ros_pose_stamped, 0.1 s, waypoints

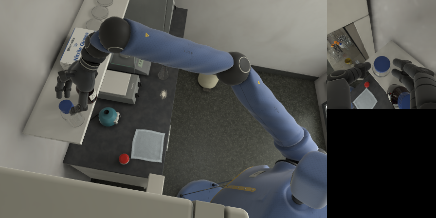R 791 472 1562, 2 61 -79, 100 -3 0, 56, tips 0 -40 176, 15 39 178, -15 39 178. Camera 339 452 2285, 30 -31 -90, -59 -81 8
pose: {position: {x: 0.7911, y: 0.4721, z: 1.5625}, orientation: {x: -0.680, y: -0.658, z: -0.233, w: 0.223}}
gripper: {position: 0.0560}
thumb: {thumb_x: 0.0000, thumb_y: -0.0395, thumb_z: 0.1761}
index: {index_x: 0.0152, index_y: 0.0390, index_z: 0.1781}
middle: {middle_x: -0.0152, middle_y: 0.0390, middle_z: 0.1781}

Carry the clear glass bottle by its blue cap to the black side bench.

pose: {position: {x: 0.7915, y: 0.4795, z: 1.5513}, orientation: {x: -0.677, y: -0.661, z: -0.234, w: 0.223}}
gripper: {position: 0.0491}
thumb: {thumb_x: 0.0000, thumb_y: -0.0365, thumb_z: 0.1771}
index: {index_x: 0.0152, index_y: 0.0359, index_z: 0.1773}
middle: {middle_x: -0.0152, middle_y: 0.0359, middle_z: 0.1773}
